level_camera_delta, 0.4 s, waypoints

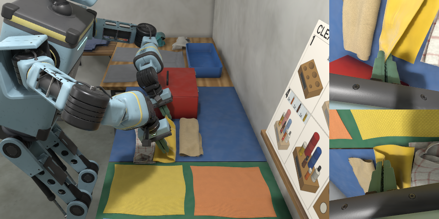R 1 717 992, 39 90 18, -92 40 -2, 2. L 14 720 1231, 42 91 -2, -91 42 3, 2. Base. Camera 769, 0 48 87, 100 0 0

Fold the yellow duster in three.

R480515502505498480498 L481512501499500479498 B500500500
